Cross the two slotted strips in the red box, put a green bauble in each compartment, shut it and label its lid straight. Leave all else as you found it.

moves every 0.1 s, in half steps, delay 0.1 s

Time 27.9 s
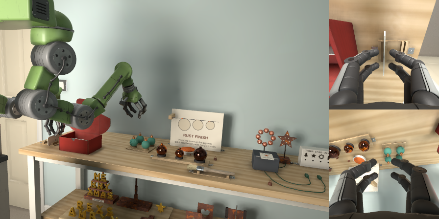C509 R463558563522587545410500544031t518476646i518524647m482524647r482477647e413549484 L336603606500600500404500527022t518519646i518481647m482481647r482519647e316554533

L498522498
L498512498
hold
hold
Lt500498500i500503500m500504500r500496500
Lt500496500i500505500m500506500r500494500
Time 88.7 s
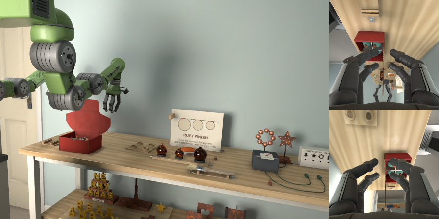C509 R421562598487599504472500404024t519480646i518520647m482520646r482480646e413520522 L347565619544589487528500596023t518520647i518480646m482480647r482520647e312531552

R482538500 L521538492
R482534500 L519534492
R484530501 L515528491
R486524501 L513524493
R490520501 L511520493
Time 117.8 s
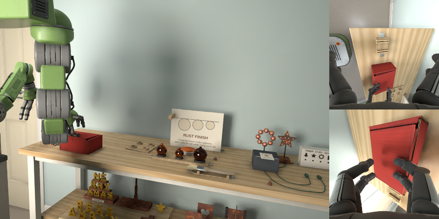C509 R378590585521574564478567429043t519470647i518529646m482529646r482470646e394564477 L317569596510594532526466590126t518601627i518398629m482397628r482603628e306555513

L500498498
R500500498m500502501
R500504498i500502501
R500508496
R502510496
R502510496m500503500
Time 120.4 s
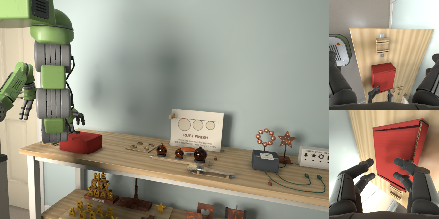C509 R378586585521574564478567429044t519470647i518530647m482530646r482470646e394563477 L317569596510594533526466590126t518601627i518398629m482397628r482603628e306555513

hold
hold
R502498498
hold
R502498496
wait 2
R517494491506500499500t500501500i500499500 Lt500499501i500501501m500502501r500498501
R538488483514500495500t500505500i500495500m500494500r500506500 Lt500493506i500508505m500508505r500492505
R561484473525500492500m500490500r500510500 Lt500488509i500513508m500513508r500487508
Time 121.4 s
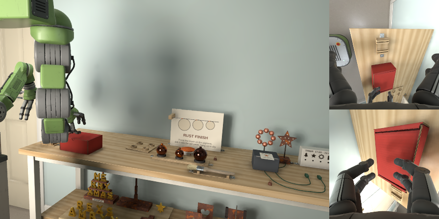C509 R380585584521572566478569431043t519471647i518529647m482530646r482471646e395563476 L316569596510594532526466590126t518600628i518398629m482399629r482601630e306555513

R577478467531500491500t500505500i500495500m500496500r500504500 Lt500489509i500512508m500513509r500487509
R592474460537498489500t500505500i500495500m500496500r500504500 Lt500488509i500511508m500512508r500488508
R600472459539498487500t500505500i500495500m500497500r500503500 Lt500489508i500511507m500511507r500489507
R594474460539500487500t500506499i500491498m500491498r500509498 Lt500488507i500514508m500513508r500487508
R579476465535500489500t500501500i500498500m500499500r500501500 Lt500490505i500514506m500512506r500488506
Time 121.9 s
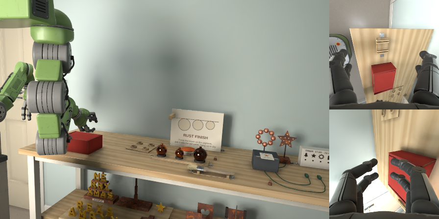C509 R402579576525548584486588454026t519479647i518522647m482521646r482479646e403566453 L317569596510594533526466590126t518582642i518416641m482417641r482583641e306555513

R561482473527500490500m500500501r500500501 Lt500491503i500512504m500512504r500488504
R542488482519500494500i500502501m500502501 Lt500494502i500509502m500511502r500489502
R523494490510500497500 Lt500496501i500510501m500511501r500489501
Lt500496500i500513500m500512500r500488500
Lt500494500i500512500m500511500r500489500
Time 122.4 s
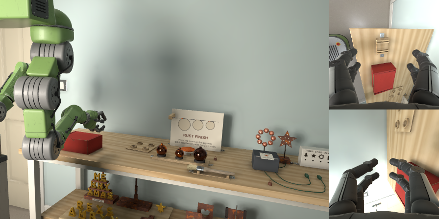C509 R414575572527531591490595470024t519480647i518520647m482520647r482480647e401565438 L317569596510594533526466590120t518570647i518434647m482436647r482564647e306555513

Lt500490500i500512500m500511500r500489500
Lt500490500i500513500m500511500r500489500
Lt500491500i500513500m500511500r500489500
Lt500491500i500512500m500511500r500489500
Lt500491500i500512500m500511500r500489500
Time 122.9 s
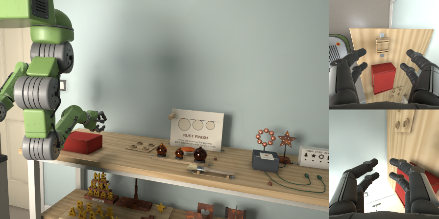C509 R414575572527531591491595470024t519480647i518520647m482520647r482480647e401566438 L317569596510594533526466590086t518556647i518454646m482453647r482547647e306555513

Lt500491500i500512500m500512500r500488500
Lt500490500i500512500m500512500r500488500
Lt500490500i500512500m500512500r500488500 B500497500
Lt500491500i500512500m500512500r500488500 B500492500
Lt500488500i500512500m500513500r500487500 B499487500
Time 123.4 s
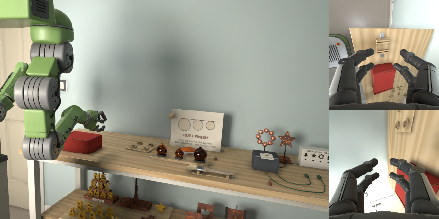C509 R414575572527531591491595470024t519480647i518520647m482520647r482480647e401566438 L317569596510594533526466590053t518541647i518472647m482470647r482530647e307555513

Lt500488500i500512500m500513500r500487500 B499482500
Lt500488500i500505500m500508500r500494500 B499477500
Lt500487500i500505500m500506500r500494500 B500472501
Lt500487500i500504500m500504500r500496500 B499468501
Lt500498499i500503499m500504499r500496499 B499464501
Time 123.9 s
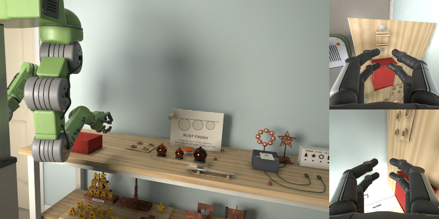C509 R425575568527531591491595470024t519480647i518520647m482520647r482480647e411566435 L327569592510594533526466590022t518522647i518484647m482484647r482516647e316555510

Lt500493497i500514495m500513495r500486495 B498459500
Lt500496500i500501500m500501500r500499500 B499455500
Lt500493498i500506497m500507497r500493497 B498450500
Lt500487495i500515493m500516492r500484492 B498447501
Lt500500501i500495502m500495501r500504501 B498443501
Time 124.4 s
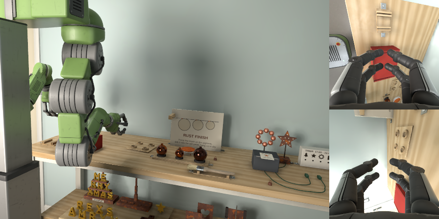C509 R446575561527531591491595470024t519480647i518520647m482520647r482480647e431566429 L349569585510594533526466590004t518512645i518492644m482493644r482507644e336555503

Li500491504r500507503 B499440501
B498437501
B498434501
B498432501
Lr500501500 B498430501
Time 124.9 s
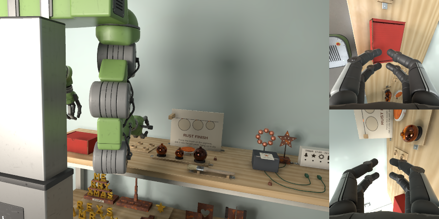C509 R476575552526531591491595470024t519480647i518520647m482520647r482480647e461566419 L379569575509594533526466590010t518513647i518487646m482487646r482513647e366555493

B497429501
B497427501
B498425501
B498425501
B498425501
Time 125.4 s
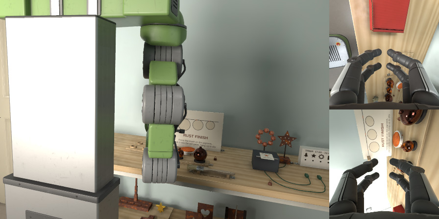C509 R512575540526531591491595470024t519480647i518520647m482520647r482480647e497566408 L414569563509594533526466591011t518513647i518487646m482487646r482513647e401555482

B498425501
B498425501
B497425501
B497427501
B498428501
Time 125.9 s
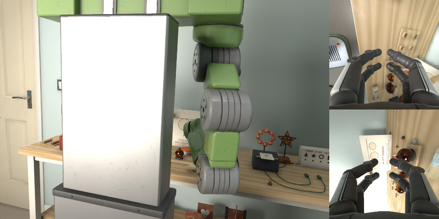C509 R548575529526531591491595470024t519480647i518520647m482520647r482480647e534566396 L451569551509594533525466591011t518513647i518487646m482487646r482513647e438555470

B498431501
B498433501
B498435501
B498437501
B498440501
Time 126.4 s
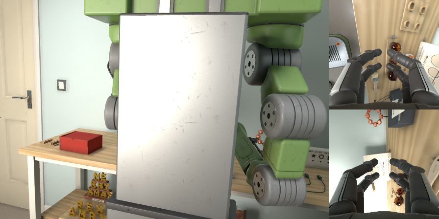C509 R581575519525531592491595470024t519480647i518520647m482520647r482480647e568566386 L484569541509594533525466591011t518513647i518487646m482487646r482513647e472555459

B498444501
B498447501
B498450500
B499455500
B499459500
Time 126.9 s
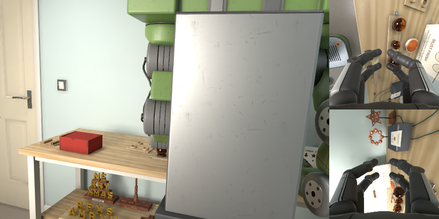C509 R608575510525531592491595470024t519480647i518520647m482520647r482480647e595566377 L510569532509594533525466591011t518513647i518487646m482487646r482513647e499555450

B499464501
R496498500 B499468501
B499473501
B499478500
B500483500
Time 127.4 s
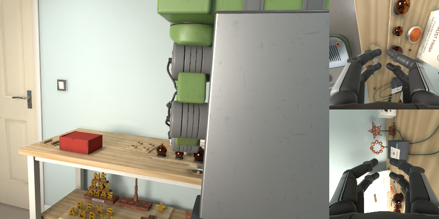C509 R624575505525531592491595470024t519480647i518520647m482520647r482480647e613566372 L526569527509594533525466591011t518513647i518487646m482487646r482513647e516555445

B500488500
B500493500
hold
hold
hold
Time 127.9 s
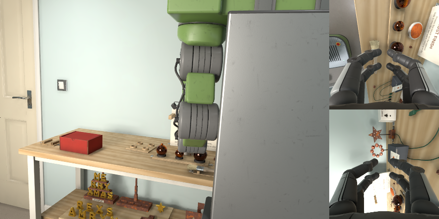C509 R628575504525531592491595470024t519480647i518520647m482520647r482480647e618566371 L530569526509594533525466591011t518513647i518487646m482487646r482513647e522555444

hold
hold
hold
R497516510504500498500
R492538523506500499500
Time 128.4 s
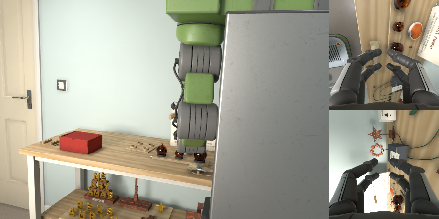C509 R628575504525531592491595470024t519480647i518520647m482520647r482480647e618566371 L530569526509594533525466591011t518513647i518487646m482487646r482513647e522555444

R488562541510500497500
R487578553512502495500
R485588559514500495500
R486584561512500497500
R495566558508500499500
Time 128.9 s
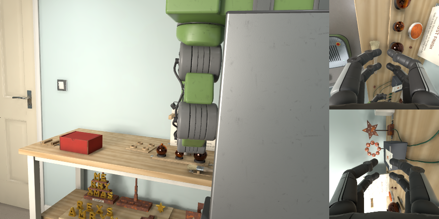C509 R625593517526521594495598480024t519480647i518520647m482520647r482480647e618572380 L530569526509594533524466591011t518513647i518487646m482487646r482513647e522555444

R503542553506500499500
R510522543502500500500
R511510537
R511502533
R510500527
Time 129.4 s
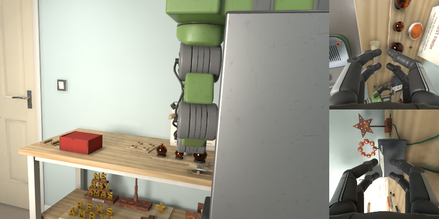C509 R626601530527517595495598483024t519480647i518520647m482520647r482480647e616576394 L530569526509594533524466591011t518513647i518487646m482487646r482513647e522555443

R507498515
R502498504
hold
hold
hold
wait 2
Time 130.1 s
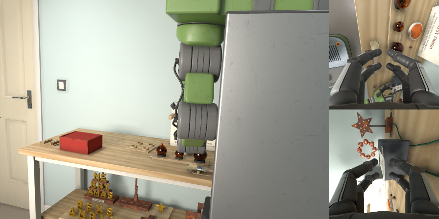C509 R627601533527518595495598483024t519480647i518520647m482520647r482480647e616576398 L530569526509594533524466591011t518513647i518487646m482487646r482513647e522555443

R498498500
hold
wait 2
Rt500505500i500495500m500495500r500506500
hold
R500500498t500505500i500495500m500495500r500506500
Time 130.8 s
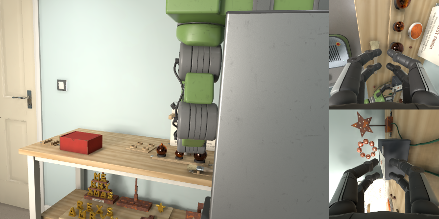C509 R626601533527518595495598483020t519482647i518518647m482518647r482483647e616576398 L530569526509594533524466591011t518513647i518487646m482487646r482513647e522555443

Rt500505500i500495500m500495500r500506500
Rt500505500i500495500m500495500r500506500
Rt500505500i500494500m500495500r500506500
Rt500505500i500494500m500495500r500506500
Rt500505500i500494500m500495500r500505500
